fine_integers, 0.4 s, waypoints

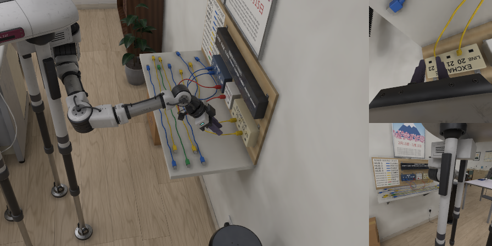R 596 -588 942, 57 -42 -70, 59 80 0, 27. Base. Camera -211 -1331 1988, 47 55 -69, 81 -58 8
59608,-58825,94245,7441,22533,-3053,2676,0,0,0

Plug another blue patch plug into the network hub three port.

56799,-57995,92602,12383,20740,-5015,2676,0,-2,1
